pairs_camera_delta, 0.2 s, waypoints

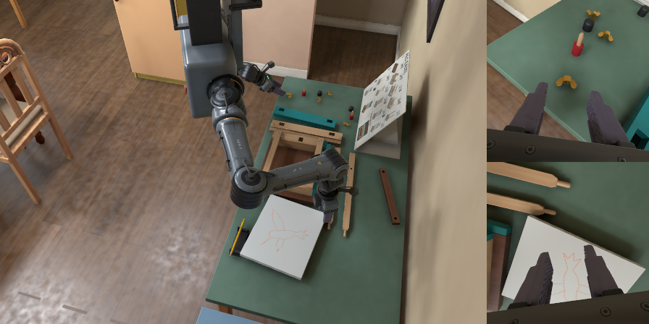R 291 183 1545, 7 63 78, 18 76 -63, 42. L 185 -365 2174, 76 26 60, 26 72 -64, 52. Base. Camera 1464, -2 -66 -75

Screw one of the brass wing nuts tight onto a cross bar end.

R: position x=+0 y=+0 z=+0 | L: position x=+1 y=+0 z=+0 rotation rx=-0.1 ry=+0.0 rz=-0.1 | base forward=+0 left=+0 turn_left=+0.0
